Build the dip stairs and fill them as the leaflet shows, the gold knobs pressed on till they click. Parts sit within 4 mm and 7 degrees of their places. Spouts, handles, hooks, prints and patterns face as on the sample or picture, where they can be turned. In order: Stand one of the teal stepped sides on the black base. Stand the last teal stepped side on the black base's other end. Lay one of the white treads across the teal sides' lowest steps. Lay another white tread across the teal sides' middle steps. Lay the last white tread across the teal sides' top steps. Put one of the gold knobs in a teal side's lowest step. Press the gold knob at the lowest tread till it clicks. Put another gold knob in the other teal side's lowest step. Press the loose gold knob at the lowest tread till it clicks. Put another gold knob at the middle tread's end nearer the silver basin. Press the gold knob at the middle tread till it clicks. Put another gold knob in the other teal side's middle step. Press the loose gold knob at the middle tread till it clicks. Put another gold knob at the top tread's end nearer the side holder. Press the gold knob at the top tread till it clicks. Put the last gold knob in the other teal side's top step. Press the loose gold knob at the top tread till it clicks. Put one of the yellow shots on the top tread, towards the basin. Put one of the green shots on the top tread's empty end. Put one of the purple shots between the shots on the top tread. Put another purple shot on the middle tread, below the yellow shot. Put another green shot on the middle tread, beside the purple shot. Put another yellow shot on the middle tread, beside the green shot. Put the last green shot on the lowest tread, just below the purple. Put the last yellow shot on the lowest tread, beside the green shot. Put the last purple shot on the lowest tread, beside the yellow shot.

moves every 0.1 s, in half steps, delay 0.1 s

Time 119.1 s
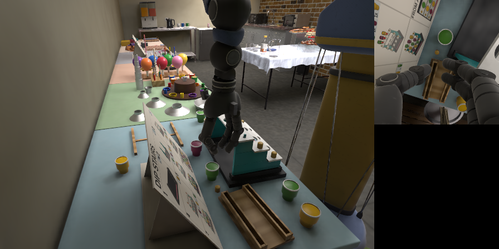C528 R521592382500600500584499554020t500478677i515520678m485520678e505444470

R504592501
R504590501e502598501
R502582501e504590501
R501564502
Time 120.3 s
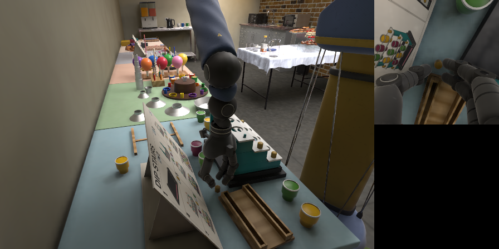C528 R521622382499600500583500555020t500478677i515520678m485520678e507469467

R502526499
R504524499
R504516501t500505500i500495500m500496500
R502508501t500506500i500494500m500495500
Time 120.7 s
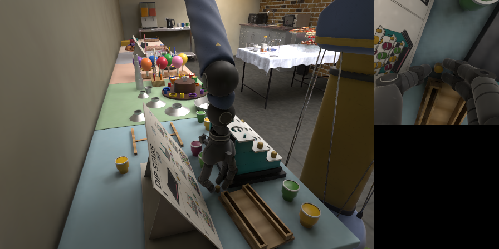C528 R521628382501600500583499555020t500478677i515520678m485520678e508473465

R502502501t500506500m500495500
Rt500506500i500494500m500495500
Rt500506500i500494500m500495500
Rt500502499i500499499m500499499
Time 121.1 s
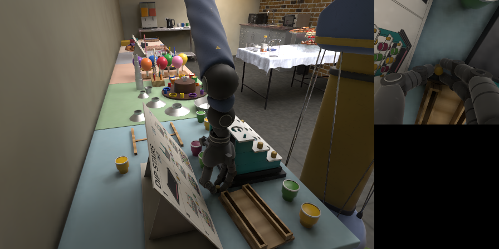C528 R521629382500600500583500555008t500484677i515515679m485516678e508474465

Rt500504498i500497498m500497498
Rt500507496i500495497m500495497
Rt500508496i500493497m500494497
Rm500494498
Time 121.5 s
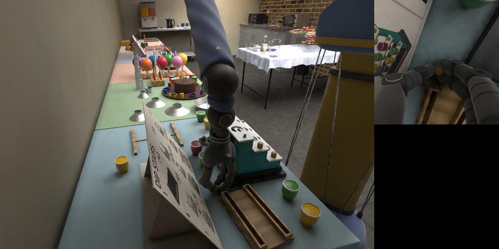C528 R521629382500600500583500555006t500486677i515514678m485515678e508474465

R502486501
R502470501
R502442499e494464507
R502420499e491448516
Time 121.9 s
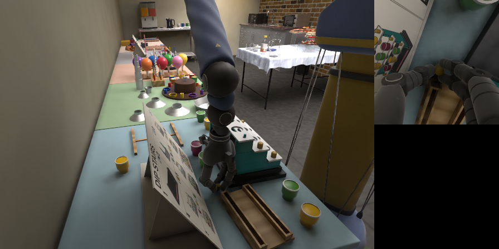C528 R521627382500600500583500555005t500487676i515513678m485514678e507472466

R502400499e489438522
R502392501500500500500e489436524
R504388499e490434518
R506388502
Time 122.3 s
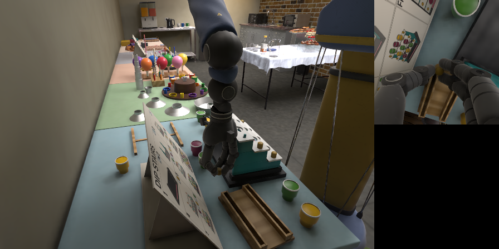C528 R521607382500600499583500555005t500487676i515513678m485514678e505459470

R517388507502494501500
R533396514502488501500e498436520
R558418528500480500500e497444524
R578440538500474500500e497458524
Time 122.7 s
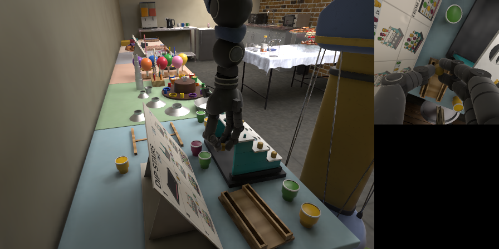C528 R524585383499600499581501559005t500487676i515513678m485514678e504445476

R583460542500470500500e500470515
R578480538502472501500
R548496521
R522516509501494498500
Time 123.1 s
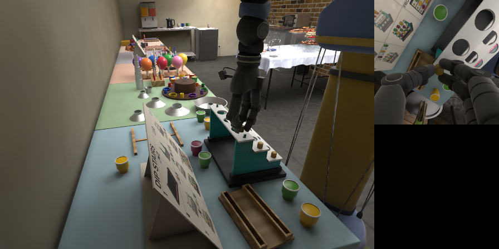C528 R539576392499600498568502573005t500487676i515513678m485514678e503437479

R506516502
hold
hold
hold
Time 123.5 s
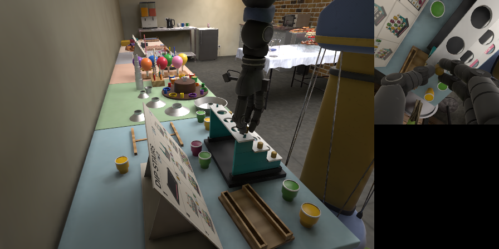C528 R542579393500600498566502575005t500487676i515513678m485514678e503439479

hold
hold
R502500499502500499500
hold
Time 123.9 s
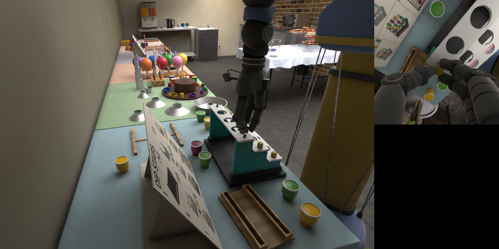C528 R542578393500600498566501575005t500487676i515513678m485514678e503439479

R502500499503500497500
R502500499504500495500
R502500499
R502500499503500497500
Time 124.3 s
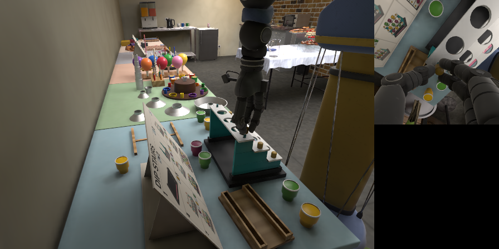C528 R542579393502600501566498575005t500487676i515513678m485514678e503439478

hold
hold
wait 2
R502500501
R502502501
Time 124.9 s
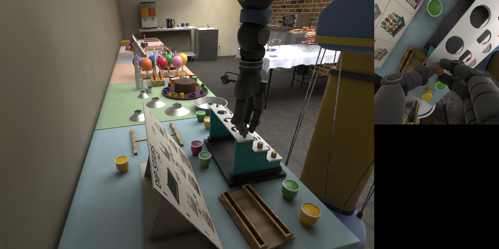C528 R542579393504600502566496575005t500487676i515513678m485514678e503440478

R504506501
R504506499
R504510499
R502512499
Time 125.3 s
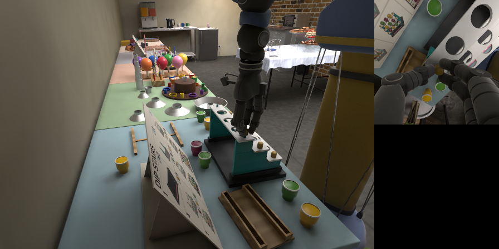C528 R542581393504600502566496575005t500487676i515513678m485514678e503441478

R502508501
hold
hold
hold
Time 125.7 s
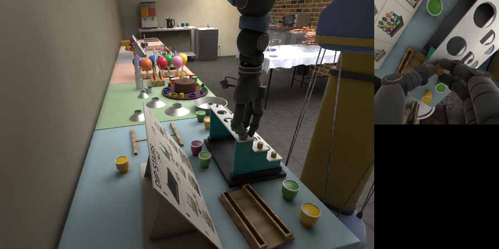C528 R542583393504600502566496575005t500487676i515513678m485514678e503442477

R504498501t500503499i500496499m500497499
R504500501t500501500i500499500m500499500
Rt500499500i500502500m500502500
R504498501t500498500i500503500m500503500
R504490501t500496500i500504500m500504500
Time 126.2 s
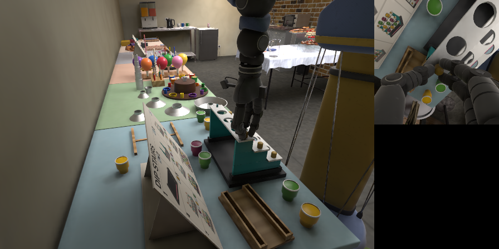C528 R542583393504600502566496575007t500485677i515514678m485515678e503442477

R504482499t500494500i500506500m500506500
R504476499t500494500i500504500m500504500
R504478499t500505500i500495500m500496500
R501484498t500505500i500495500m500496500
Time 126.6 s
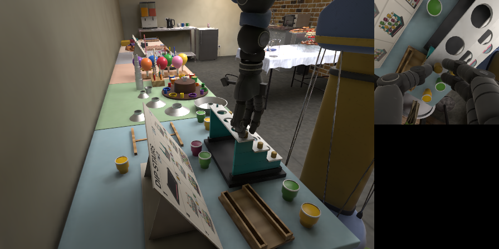C528 R542580393504600502566496575018t500480677i515519678m485520678e503441478

Rt500505500i500495500m500496500
R501496498t500505500i500495500m500496500
Rt500505500i500495500m500496500
Rt500505500i500495500m500496500
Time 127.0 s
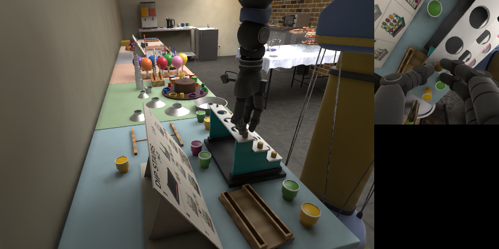C528 R542579393504600502566496575007t500485677i515514678m485515678e503440478

R504498499t500504500i500495500m500496500
R504506499t500503500i500496500m500496500
R502514499m500496500
R502520501m500499500
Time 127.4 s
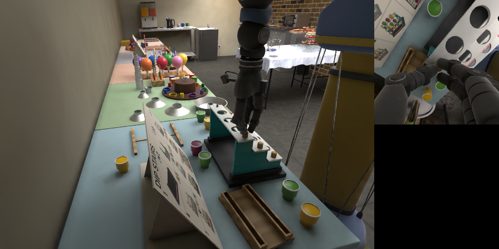C528 R542579393504600502566496575000t500491677i515508678m485511678e503440478

R504524501t500503499i500497499m500499499e499518498
R504530501t500504498i500496498m500498498e500518494
R503536503m500498499
R503536505
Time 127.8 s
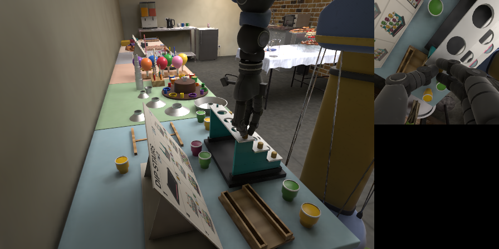C528 R542581392504600501566496575000t500493675i515507677m485510677e503441477

hold
hold
R505522506
R505506506
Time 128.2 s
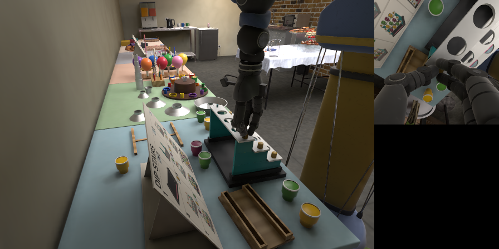C528 R541581392504600502566496575000t500493675i515507677m485510677e503441477

R505482506
R500454506i500496499
R483430514498504501500t500498500i500501500m500500499e497456539
R461422524498510501500t500490501i500509501m500507501
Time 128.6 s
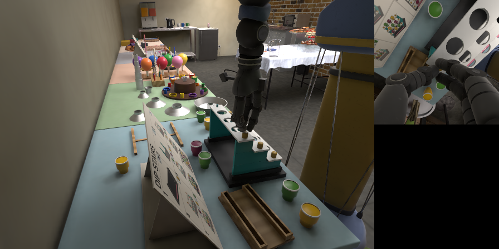C528 R540576393504600502566496575000t500494675i515506677m485509677e503439479

R435440537498516501500t500485501i500513501m500511501
R415466545498518499500i500512500m500510501
R404480548496520499500e492494588
R404482548496520501500
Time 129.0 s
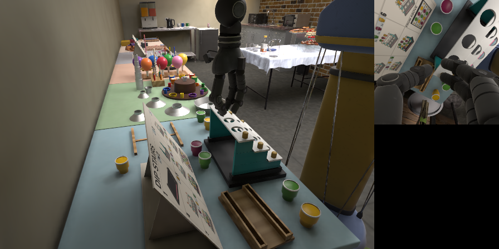C528 R525565401504600499574498567017t500480676i515518678m485519678e502432494

R406478547498520501500
R408478548498520501500
R410478548498520501500
R407478551496520501500e503500568
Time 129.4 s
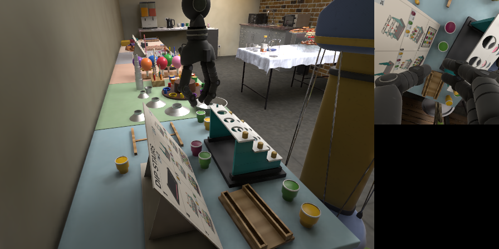C528 R505561411504600496583499555020t500478676i515520678m485520678e501431511

R406478549496520501500e504498562
R404480548496520501500e505502554
R408490548498520499500
R408498548498520501500
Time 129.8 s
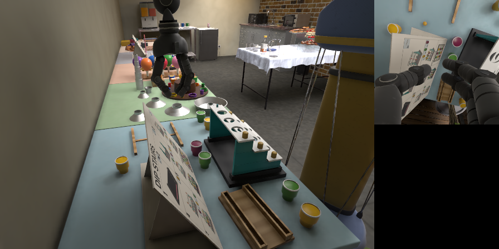C528 R484558421503600492590500543020t500478676i515520678m485520678e502430525

R416520544498518501500
R423538540496518501500
R441560530498514501500e496536501
R458576523498510501500e494542492
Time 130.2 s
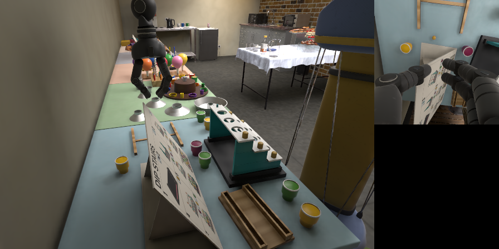C528 R466564430503599489595500530020t500478676i515520678m485520678e502435532

R477584514499506502500e493546488
R489588509e493548481
R498586501
R502586499
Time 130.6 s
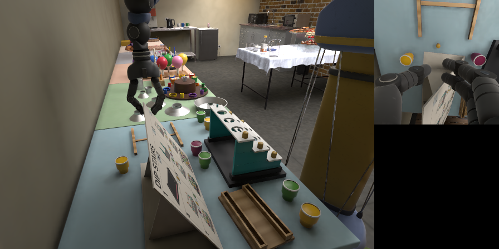C528 R461584433503599489596500527020t500478676i515520678m485520678e501445529

R504586499
R504586499
R504586501e497552470
R504584501e499552470
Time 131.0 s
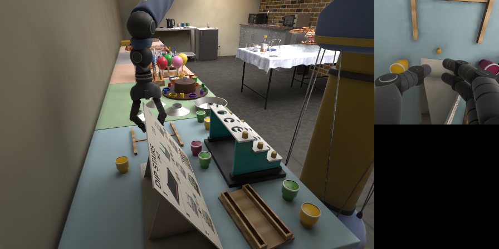C528 R461601433503599490596500527020t500478676i515520678m485520678e500454525

R504582499e502552473
R504576499e502554473
R504554499e501538475
R504534501
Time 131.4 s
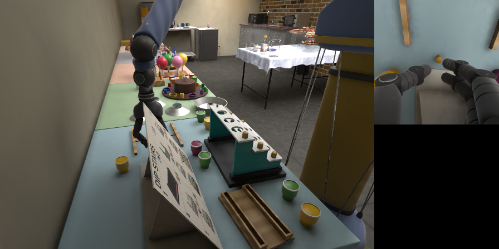C528 R461618433503599489596500527020t500478676i515520678m485520678e500463519

R504514501
hold
hold
hold
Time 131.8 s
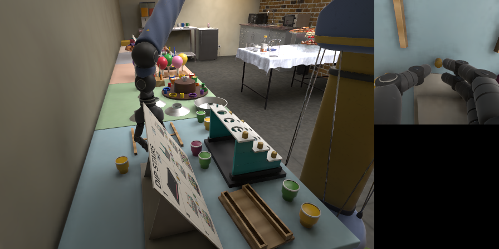C528 R461622433502599489596501527020t500478676i515520678m485520678e500466518

hold
hold
R502496499
R502494499
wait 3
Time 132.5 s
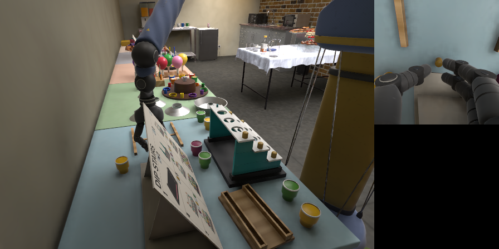C528 R461621433502599489596501527020t500478676i515520678m485520678e500466518

R502504501
R502512501498500499500
R504522501
R504526501
R504524499
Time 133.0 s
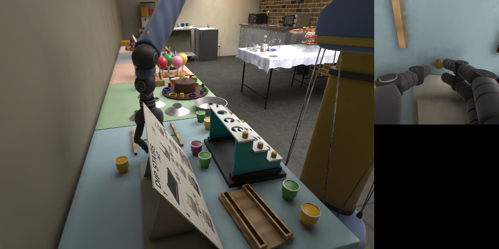C528 R461624433503599488596501527020t500478676i515520678m485520678e500468517

R502516499t500503500i500497500m500496500
R502506501t500504500m500495500
R504502501t500504500i500496500m500495500
Rt500504500i500496500m500495500
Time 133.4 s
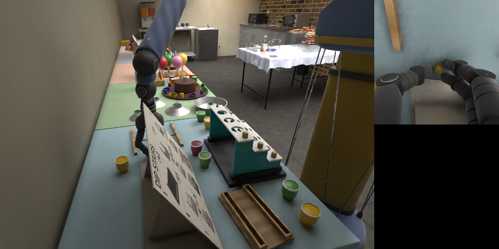C528 R461629433503599488596501527015t500481676i515518678m485518678e500471516

Rt500504500m500495500
R502496501t500504500i500496500m500495500
Rt500499501i500496501m500499500
Rt500501500i500501500m500498499
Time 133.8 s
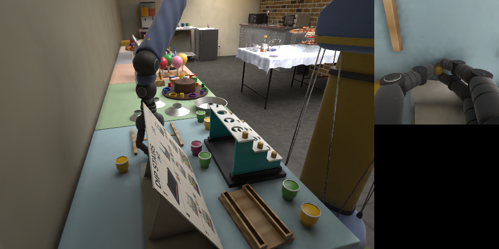C528 R461629433503599488596501527008t500484677i515515678m485513679e500471516

Rt500504498i500499499m500496498
Rt500508497i500497498m500494498
Rm500495498
R502490501i500496498m500494498
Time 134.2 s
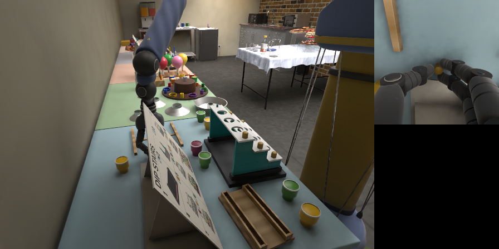C528 R461629433503599488596501527006t500485676i515514678m485513678e500471516

R502478501
R502456499i500495499
R504432499
R502408499e497448518
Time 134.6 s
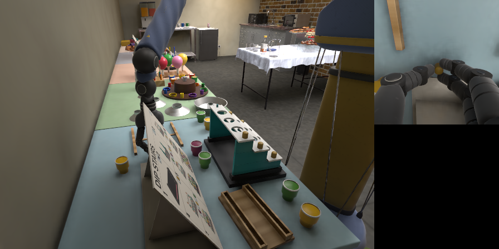C528 R461625433503599488596501527005t500486676i515514677m485512678e500469518

R504394501t500507497i500495498m500494498
R506388500502502499500
R513386504502504499500
R527392508501508498500
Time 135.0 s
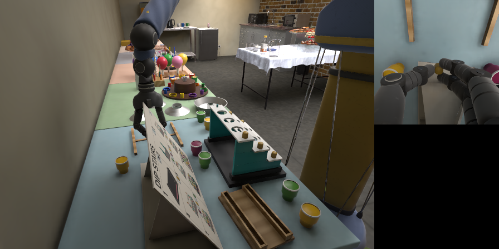C528 R462604433502599488597501526005t500486676i515514678m485512678e500456525

R544396513500514500500e508450548
R563408519502520501500
R578422524502524499500
R592440528501528498500
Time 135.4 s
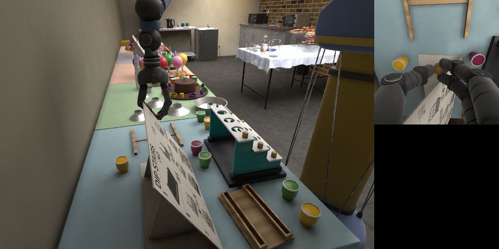C528 R470583436500599488599502517005t500486676i515514678m485512678e502445536

R599456532500532500500
R605470534500534500500e515498548
R607478532501536498500
R610482531501536498500
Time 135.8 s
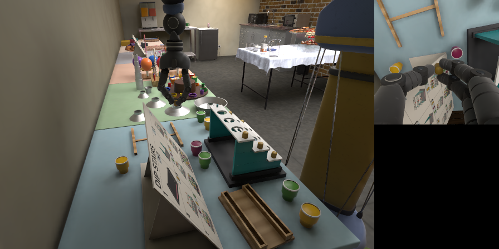C528 R489574442497599488600502494005t500486676i515514678m485512678e505443550

R609484533500534500500
R609484535500534500500e511502533
R609484535498536499500e510500528
R598498529498532499500e507508519
